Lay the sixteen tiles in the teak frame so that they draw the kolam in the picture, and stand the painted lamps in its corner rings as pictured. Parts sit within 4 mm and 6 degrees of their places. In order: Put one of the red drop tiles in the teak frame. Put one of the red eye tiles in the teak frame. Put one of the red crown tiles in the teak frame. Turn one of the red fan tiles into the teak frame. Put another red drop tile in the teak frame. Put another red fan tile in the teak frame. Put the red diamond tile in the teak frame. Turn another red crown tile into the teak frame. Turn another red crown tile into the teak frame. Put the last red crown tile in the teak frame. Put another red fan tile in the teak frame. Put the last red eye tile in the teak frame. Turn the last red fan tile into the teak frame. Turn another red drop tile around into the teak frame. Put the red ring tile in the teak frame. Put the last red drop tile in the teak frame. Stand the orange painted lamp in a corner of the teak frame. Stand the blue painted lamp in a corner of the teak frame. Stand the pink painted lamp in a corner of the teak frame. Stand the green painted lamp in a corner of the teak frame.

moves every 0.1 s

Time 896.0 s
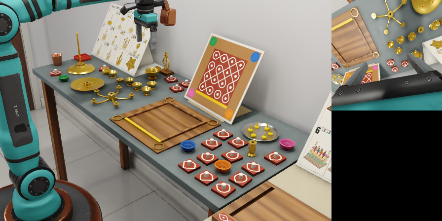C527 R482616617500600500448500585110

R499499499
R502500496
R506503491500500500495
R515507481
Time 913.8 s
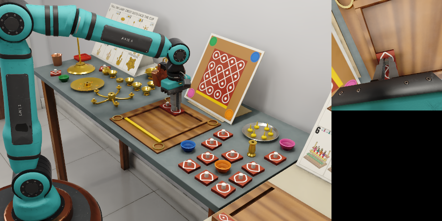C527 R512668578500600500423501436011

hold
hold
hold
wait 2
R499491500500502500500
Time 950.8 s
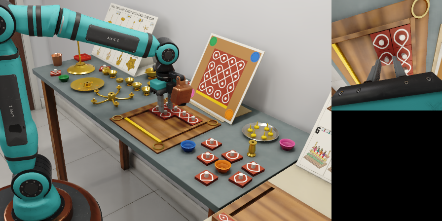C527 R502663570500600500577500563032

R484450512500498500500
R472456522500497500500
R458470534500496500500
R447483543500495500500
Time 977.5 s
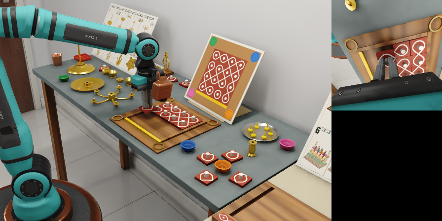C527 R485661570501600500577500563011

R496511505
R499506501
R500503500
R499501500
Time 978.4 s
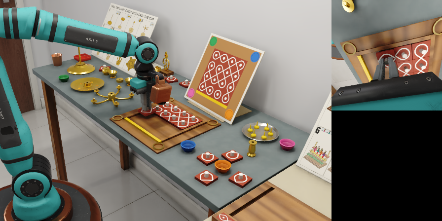C527 R484664571500600500577500564011

R499504499
R500504500
R500504501
R500504501
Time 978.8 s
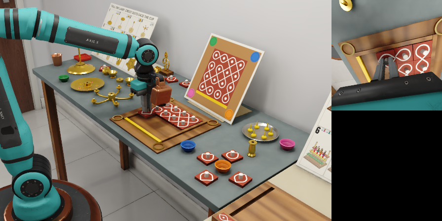C527 R484666571500600500577500564011

R500504501
R500505501
R499504500
R499503500
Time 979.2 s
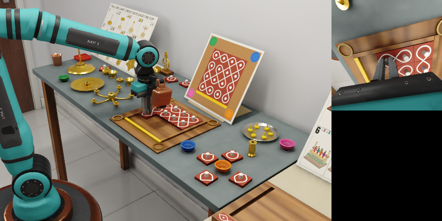C527 R485668572500600500577500564011

hold
hold
R499499500
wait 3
R499499500500500500521
hold
hold
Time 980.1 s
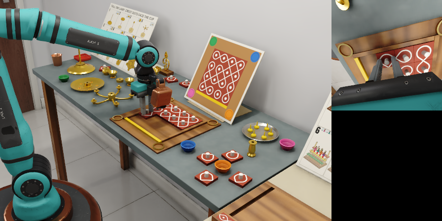C527 R485668572500600500577500564033

hold
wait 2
R499493499500501500500
R499486501
R501477508500502500500
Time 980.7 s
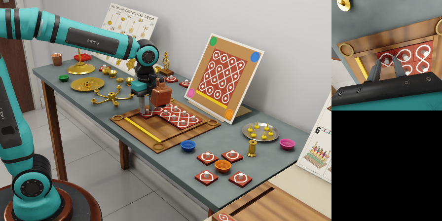C527 R485666572500600500578500563032

R504473518500503500500
R509477536500504500500
R513484552500505500500
R517492565500506500500
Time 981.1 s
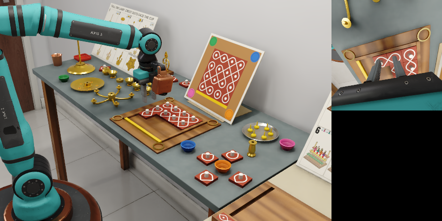C527 R487658582500600500580500560032

R518496570501506500500
R518498571501507500500
R518499571501507500500
R518499572501507500500
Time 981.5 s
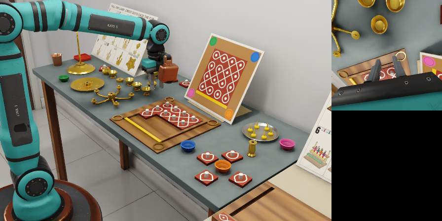C527 R494657607500600499585500553032

R519499572501506500500
R519499572501506500500
R519499572501507500500
R518500571501507500500
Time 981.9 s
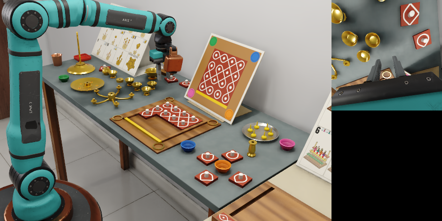C527 R500657632500600499589500546032

R517500569501506500500
R516502562501505500500
R514504553501504500500
R510508537
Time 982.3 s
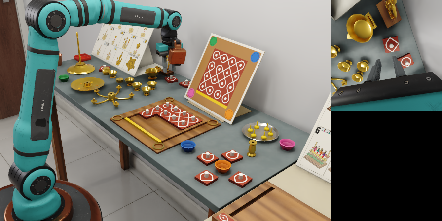C527 R506658655500600499592500540032

R506510523
R502510510501501500500
R500508504
R500505500
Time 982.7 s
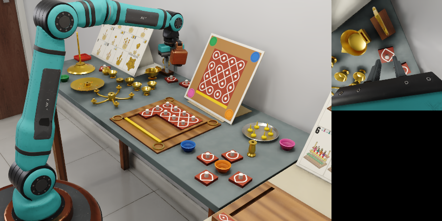C527 R507662661500600500592500539032

R500503499
hold
hold
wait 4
R500498498
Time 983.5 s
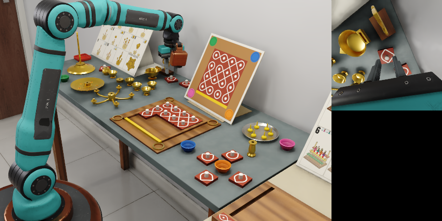C527 R507663661500600500592500539032

hold
hold
R500499499
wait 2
R500502499
R500506499
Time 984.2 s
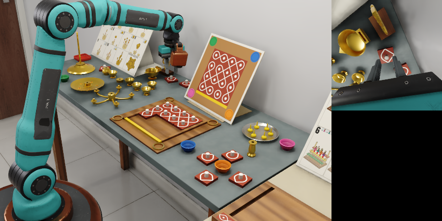C527 R508663661500600500592500539032

R500512499
R500515500
R500514500
R499510499
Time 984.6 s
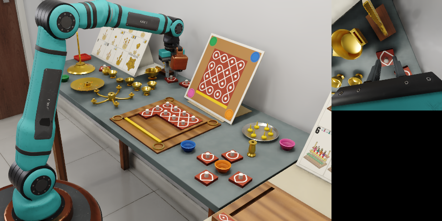C527 R508668661500600500592500539032

R499504499
hold
hold
R500499499500500500468
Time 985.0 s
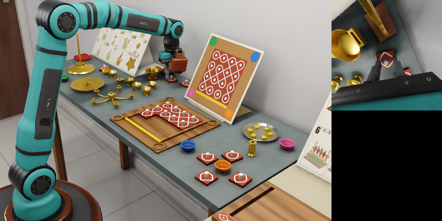C527 R508670661500600500592500539032

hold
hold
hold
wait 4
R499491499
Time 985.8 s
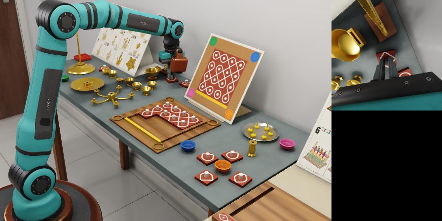C527 R508670661500600500592500539011

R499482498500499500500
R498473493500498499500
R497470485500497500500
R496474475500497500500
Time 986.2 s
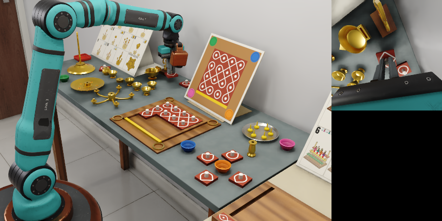C527 R507661658500600500591500541011

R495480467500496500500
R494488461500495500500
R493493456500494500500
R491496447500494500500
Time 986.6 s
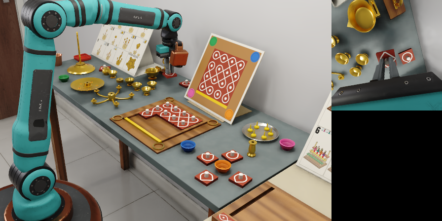C527 R505657645500600500589500546013

R489497437500494500500
R488498428500494500500
R487498423499494500500
R487499421499494500500
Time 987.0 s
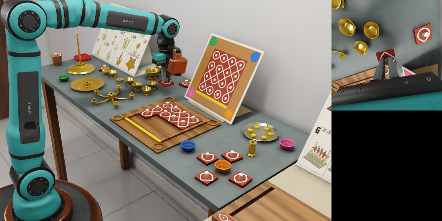C527 R502657620500600501585500553011

R486499420499494500500
R486499420499494500500
R487499420499494499500
R487499421499494499500
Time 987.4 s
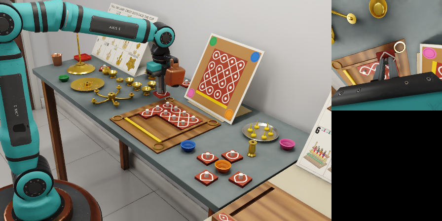C527 R497657592500600501581499559011

R487499421499495499500
R487501427499496500500
R489505435499497500500
R492510452
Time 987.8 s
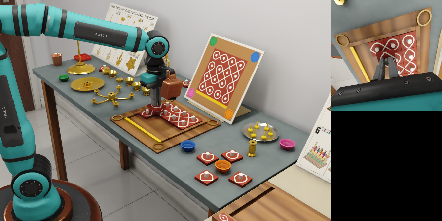C527 R493658567500600501578499563011

R495514467498498500500
R497514483
R499511493
R499506498
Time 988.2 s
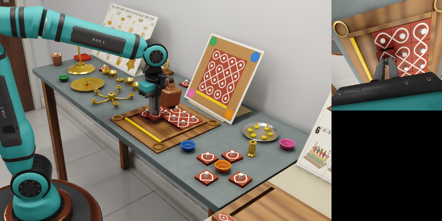C527 R493663561500600500577500564011

R499503500
R499501500
hold
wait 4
R499499501
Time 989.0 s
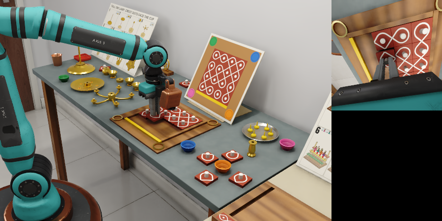C527 R493664561500600500577500564011

hold
hold
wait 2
R499501499
R499503499500501500500
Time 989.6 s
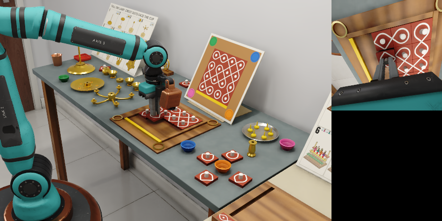C527 R493664561500600500577500564011

R499504500
R499503501
R499503502
R499504501
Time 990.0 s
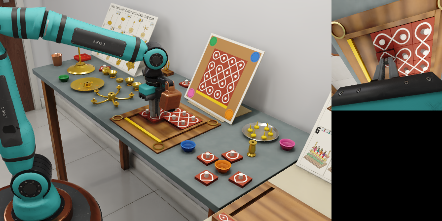C527 R493666562500600500577500563011

R499505501
R499505500
R499503500
hold
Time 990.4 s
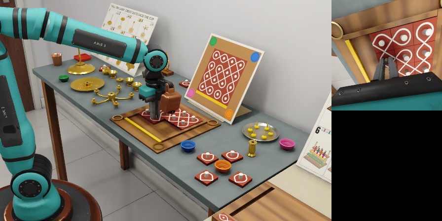C527 R493668562500600500577501563011

hold
R499500500501500499521
hold
hold
R499499500500500500500
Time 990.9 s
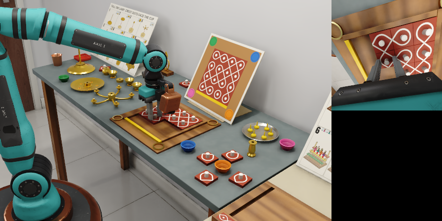C527 R493668562500600500577499563032

hold
hold
R499491500
R500483498
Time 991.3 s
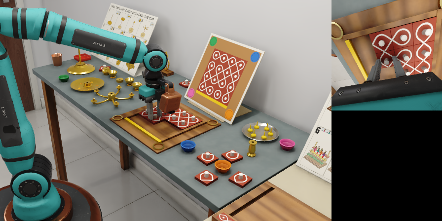C527 R493667562500600500577500563032

R505475491
R513473481
R525477464500501500500
R536485450
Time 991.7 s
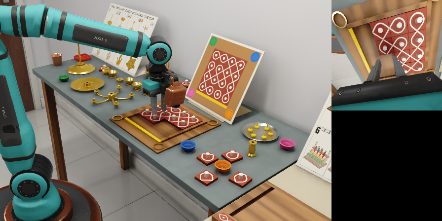C527 R498658554500600500578500563032

R542493440
R545497436499501500500
R545498435499501500500
R545499434
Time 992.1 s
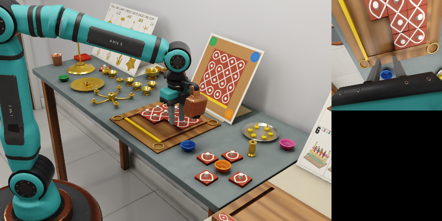C527 R515657532500600501578500562032

R545499435
R544500436499501499500
R541501441
R536504448
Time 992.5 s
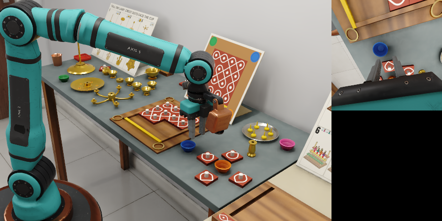C527 R530658510500600501579500561032

R527507460
R518510473
R509510486
R503509495
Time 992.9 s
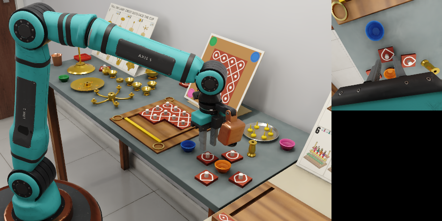C527 R537661501500600500579500561032

R500506499
R499503500500501500500
hold
hold
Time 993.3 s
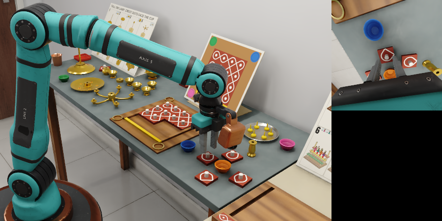C527 R537663501500600500580500561032

R499499501
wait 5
R498498501
hold
hold
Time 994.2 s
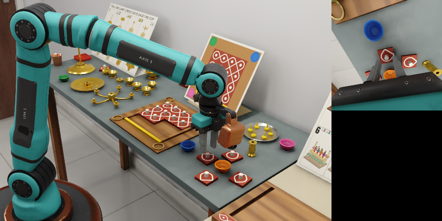C527 R537663501500600500580500561032

hold
R499502500
R499506500
R499512501
R499514501
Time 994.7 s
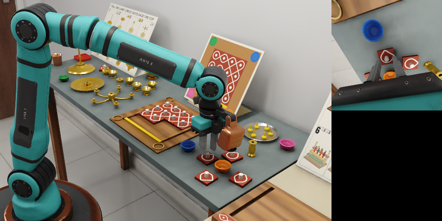C527 R537666501500600500580500561032

R499513501
R499509500
hold
R498501500
